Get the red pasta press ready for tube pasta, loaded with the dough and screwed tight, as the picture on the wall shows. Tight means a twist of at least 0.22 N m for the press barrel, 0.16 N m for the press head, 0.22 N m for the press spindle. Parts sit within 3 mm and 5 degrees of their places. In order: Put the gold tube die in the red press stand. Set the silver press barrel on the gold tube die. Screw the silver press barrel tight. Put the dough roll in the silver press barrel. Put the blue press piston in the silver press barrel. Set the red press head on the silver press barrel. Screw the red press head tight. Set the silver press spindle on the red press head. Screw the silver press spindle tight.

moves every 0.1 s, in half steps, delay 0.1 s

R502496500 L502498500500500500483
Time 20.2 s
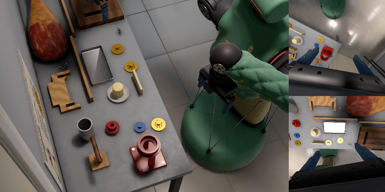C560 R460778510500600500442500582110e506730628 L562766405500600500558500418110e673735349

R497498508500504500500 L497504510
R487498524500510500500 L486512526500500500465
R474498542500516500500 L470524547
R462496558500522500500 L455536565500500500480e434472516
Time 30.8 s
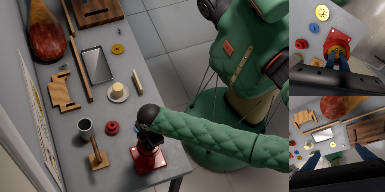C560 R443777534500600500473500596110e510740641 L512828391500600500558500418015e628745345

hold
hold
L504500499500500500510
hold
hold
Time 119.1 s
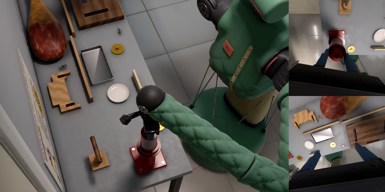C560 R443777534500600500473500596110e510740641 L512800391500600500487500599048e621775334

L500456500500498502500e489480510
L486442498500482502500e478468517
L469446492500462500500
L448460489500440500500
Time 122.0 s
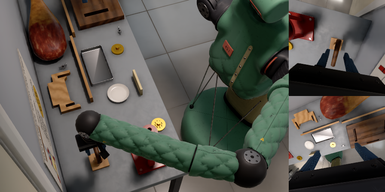C560 R444777534500600500474500596110e510740641 L464826383500600500406500466045e587773350

L498528516
L503524506
L504518501
L504510499500498502500
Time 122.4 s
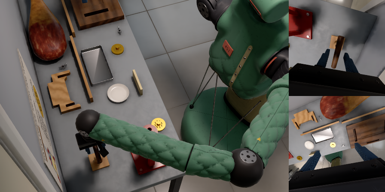C560 R443778534500600500473500596110e510740641 L463832386500600500406500466045e585774350

hold
hold
L502496500500500500460
L502496500500500500460
L504496499500500500460
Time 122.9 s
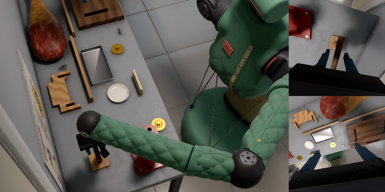C560 R443777534500600500473500596110e510740641 L463833386499600500406500465045e585775350

hold
L504498499500500500476
L502498500
hold
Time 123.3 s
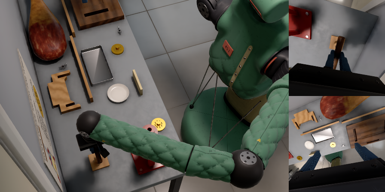C560 R443777534500600500474500596110e510740641 L463833386500600500406500465017e585775350

hold
hold
hold
L504474499
L504450499
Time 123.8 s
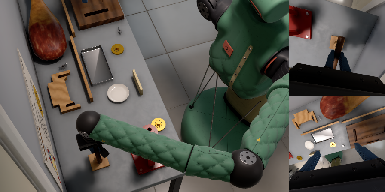C560 R443777534500600500473500596110e510740641 L463833386500600500406500465017e585775350

L504418499e488472518
L506398501e491458523
L523378503e505450518
L545374504e518450510
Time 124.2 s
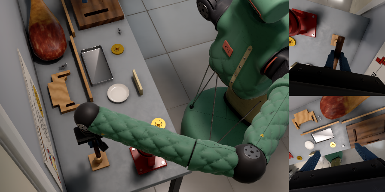C560 R443777534500600500473500596110e510740641 L464816386500600500406500465017e586769352

L563378505e534456499
L576384505e542456498
L582390506e546458495
L586392508e548460495
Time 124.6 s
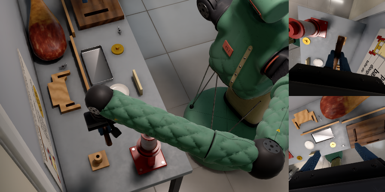C560 R444777534500600500473500596110e510740641 L477792387499600500406499465017e596758351

L590398509e550464495
L593402511e554466494
L592412509e554472494
L592424509e551476493
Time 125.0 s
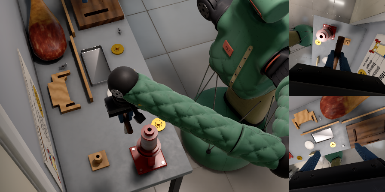C560 R443777534500600500474500596110e510740641 L494772389499600500406499465017e609749349

L582448506e545488491
L570470506e537494491
L547500503
L531518502
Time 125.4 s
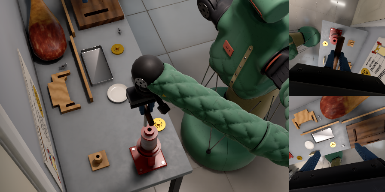C560 R444777534500600500474500596110e510740641 L510763391499600500406499466017e622745347

L516524502
L508522501
hold
L504502499
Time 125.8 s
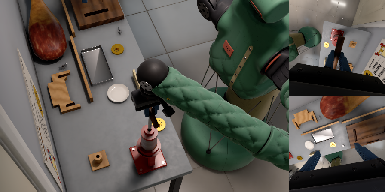C560 R443777534500600500474500596110e510740641 L512768391500600500406500465017e625747345

hold
hold
L502504500
L502510498
L502512498
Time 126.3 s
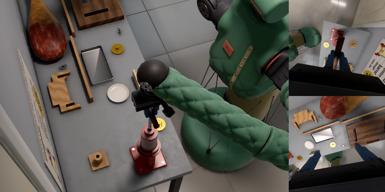C560 R444777534500600500473500596110e510740641 L512768391500600500406500465017e625748344

L504510499
L504508499
L504506499
L504504499
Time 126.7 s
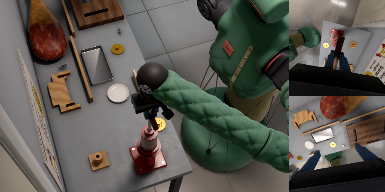C560 R443777534500600500473500596110e510740641 L512771391500600500406500465017e625749344

L504504499
hold
hold
hold
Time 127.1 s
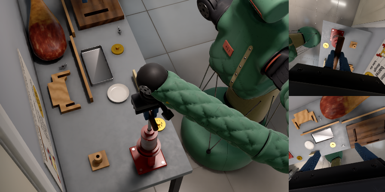C560 R443777534500600500474500596110e510740641 L512772391500600500406500466017e625750343

L504500499500546498500e482512499
L504500499500592498500
L504500499500614500500e472538488
L504500499500614500500
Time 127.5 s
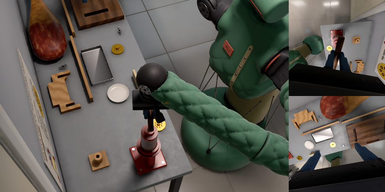C560 R444777534500600500474500596110e510740641 L512772391500600500400500505017e624752342

L504500499500616500500e472538490
L504500499502614500500
L504500499502616500500e473538492
L504500499502610500500
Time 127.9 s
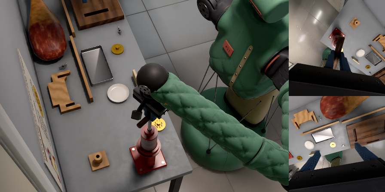C560 R443777534500600500473500596110e510740641 L512772391500600500435500576017e620759340

L504500499500570500500
L502500500500528500500
hold
hold
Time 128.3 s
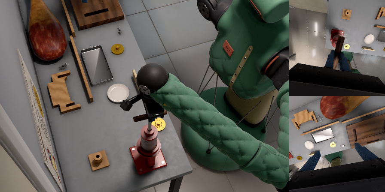C560 R444777534500600500473500596110e510740641 L512772391500600500472500596017e618764339

L502500500500500500514
hold
hold
hold
L504494499e496494503
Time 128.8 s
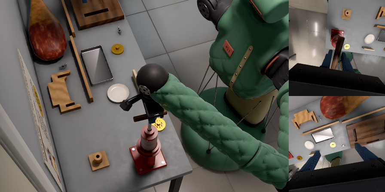C560 R443777534500600500473500596110e510740641 L512773391500600500473500596031e617764339

L504480499e501474510
L504466499502500500500e507456517
L504462497e509450521
L503466490500500500469e511452521
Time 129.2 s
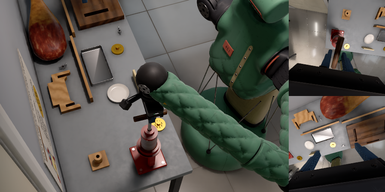C560 R444777534500600500473500596110e510740641 L512770391500600500473500596031e619759340

L504478473e516462516
L504490457e520472509
L503500451e514492500
L500508458e501506496
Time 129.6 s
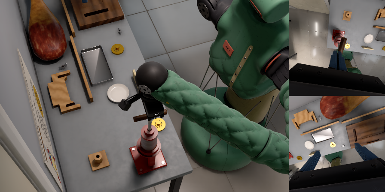C560 R443777534500600500474500596110e510740641 L512765386501600500473500596000e624750343

L494520475e489516496
L489526492e481516497
L482528505e476514499
L479526509
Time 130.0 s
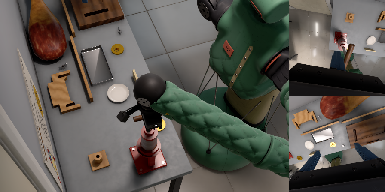C560 R443777534500600500474500596110e510740641 L510769380501600500473500596000e625751343

L478514513
L473504522
L474498540e454494517
L478500558e456490520
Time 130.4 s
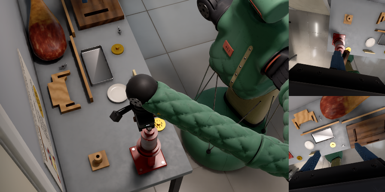C560 R443777534500600500474500596110e510740641 L505773383501600500473500596000e620752344

L496500569e468490517
L518500566e485494510
L540498555e506496499
L558498540e521500493
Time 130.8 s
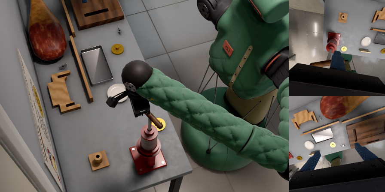C560 R443778534500600500473500596110e510740641 L503774396501600500473501596000e616749347

L569496518e536506485
L572498498e544512480
L565498472e547518477
L554500454e545522477
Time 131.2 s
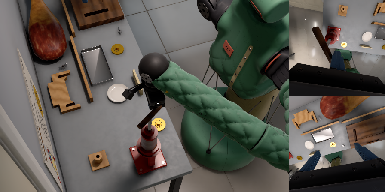C560 R444777534500600500473500596110e510740641 L515774400500600500473500596000e624749344

L532502441e532524481
L513500433e518520485
L486500433e495518491
L465500440500498500500e473514498
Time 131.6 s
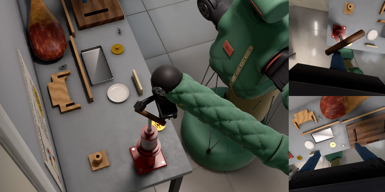C560 R444777534500600500474500596110e510740641 L522774389500600500473500596000e633753340

L448500461e454506507
L438500479e441500515
L436500505e432496520
L439500527e431494524
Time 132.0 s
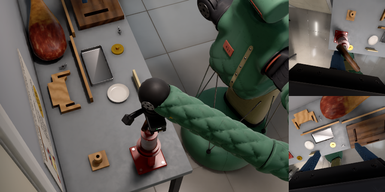C560 R443777534500600500473500596110e510740641 L512775381501600501472500596000e627754341

L456498547e439492523
L474498560e451492521
L498498567e468492515
L519498564e485494508
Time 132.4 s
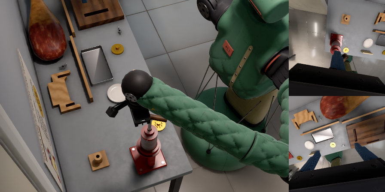C560 R443777534500600500473500596110e510740641 L502775389501600500472500596000e616751345

L542498554e506496501
L559500542e521500493
L569498518e536506485
L570498494e545512479
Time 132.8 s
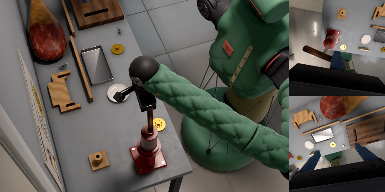C560 R443778534500600500473500596110e510740641 L508776400500600500472500596000e619750345

L564500470e547518477
L554500452e545522477
L532500439e532522481
L513500435e516522486
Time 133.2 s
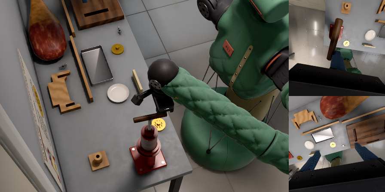C560 R444777534500600500474500596110e510740641 L521776396500600500472500596000e630752341

L504498457e503514492
L504498483
hold
hold
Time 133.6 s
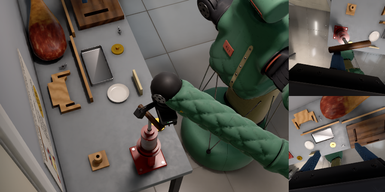C560 R443777534500600500474500596110e510740641 L522776387500600501472500596000e634755339

hold
L484498476500502500500
L463498455
L446500459e453504509
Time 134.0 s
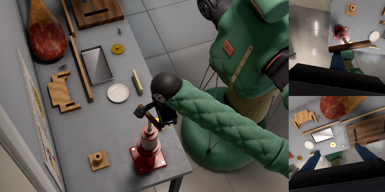C560 R444777534500600500473500596110e510740641 L521776386500600500472500596000e633755339

L436502479e442496517
L437500509498500502500e434494522
L442498529e431494524
L457498549e439492523
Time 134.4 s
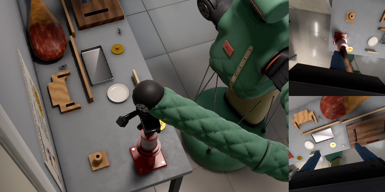C560 R443778534500600500473500596110e510740641 L508776381501600500473500596000e624754341

L474498560e451490521
L500500567e468492515
L522500566e485494508
L544498554e506496499
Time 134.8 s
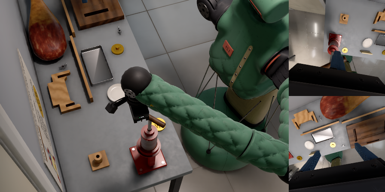C560 R443778534500600500473500596110e510740641 L502777392500600500473500596000e616752345

L560498538e521500493
L571498516e538508484
L572500494e545514479
L564500468e547518477
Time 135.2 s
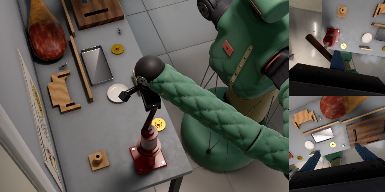C560 R444777534500600500473500596110e510740641 L512777401500600499473500596000e622751344

L549500450e544520480
L529500437e530522484
L508500432e514522486
L483500436e491516493
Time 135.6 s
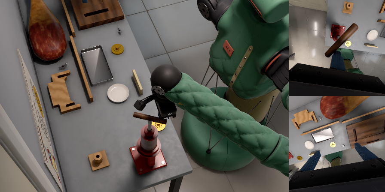C560 R444777534500600500474500596110e510740641 L522778392499600500473500596000e633754339

L464500445e472510500
L446500463e451506509
L437498483e438500515
L437500509e430496520
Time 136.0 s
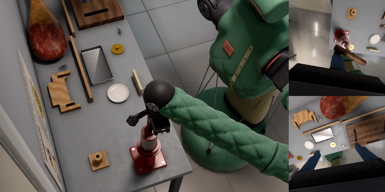C560 R443777534500600500474500596110e510740641 L515778381500600500473500596000e630756339

L444498530e432494522
L459500550e439492523
L477498562e451492521
L502498566e470492515
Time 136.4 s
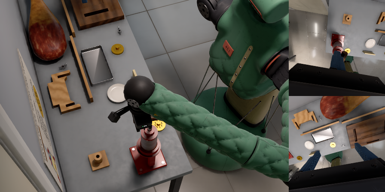C560 R443778534500600500473500596110e510740641 L503778386500600500473500596000e618754343

L522498566e487494508
L544498552e508496499
L560500538e523500493
L570498512e538508484
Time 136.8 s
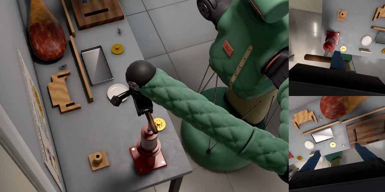C560 R443777534500600500473500596110e510740641 L506779399500600500473500596000e617752345

L572500492e545514479
L564500466e547518477
L547500451e542520480
L527500437e528522484
